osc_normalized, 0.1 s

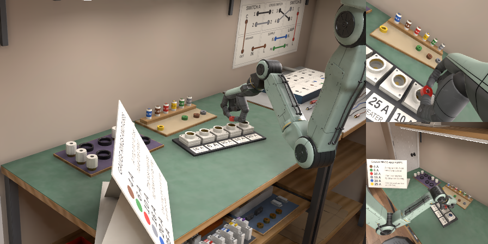R 506 -253 66, 0 0 -100, 92 -39 0, 9, tips 23 36 129, 24 75 130, 8 53 76, -13 51 68. Base. Camera -129 1282 723, 45 -81 -38, -86 -51 8

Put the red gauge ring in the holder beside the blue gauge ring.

[0.005, -0.001, -0.046, 0.000, 0.000, 0.000, 1.00, 0.000, 0.000, 0.000, 0.000, 0.000, 0.000, 0.000, 0.000, 0.000, 0.000, 0.000, 0.000, 0.000, 0.000, 0.000]
